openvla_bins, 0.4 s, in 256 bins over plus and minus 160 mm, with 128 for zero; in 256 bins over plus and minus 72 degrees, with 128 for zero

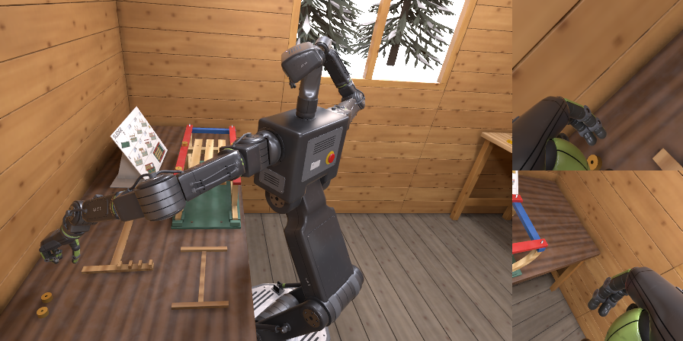R 194 -398 1477, -7 87 48, -58 -43 69, 34, tips 15 22 125, 24 71 126, 6 72 126, -10 40 66, -22 39 60. L -573 265 937, -8 87 49, 100 10 -2, 35, tips 15 -22 124, 24 -72 125, 6 -72 125, -10 -40 66, -22 -39 60. Base. Camera 831, 7 -87 -48

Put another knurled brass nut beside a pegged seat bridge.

128 128 128 128 128 128 92 128 128 128 128 128 128 128 128 128 128 128 128 128 128 128 102 163 104 131 95 110 94 128 128 128 128 128 128 128 128 128 128 128 128 128 128 128 128 128 128
